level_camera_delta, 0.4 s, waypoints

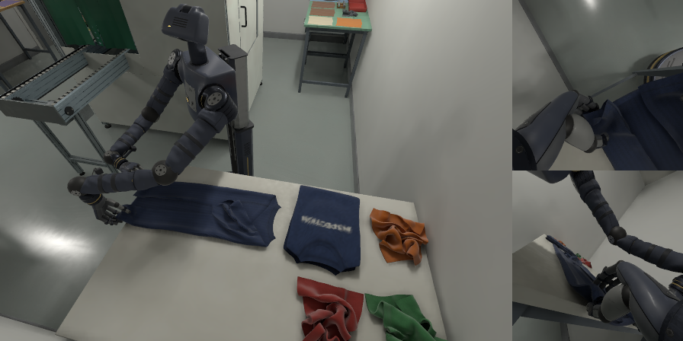R -529 915 741, 62 67 -40, 56 -74 -36, 35, tips 15 22 124, 21 72 125, 4 72 125, -13 73 122, -28 76 109. L -574 915 558, 74 67 -4, 67 -74 -3, 36, tips 15 -21 124, 21 -72 125, 4 -72 125, -13 -73 122, -28 -74 109. Base. Camera 1767, -1 75 66, 100 1 0

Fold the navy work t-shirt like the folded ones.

R497503499500500500486t500507500i500492500m500492500r500492500l500492500 L495504500500500500487t500494500i500507500m500508500r500508500l500508500 B500500500
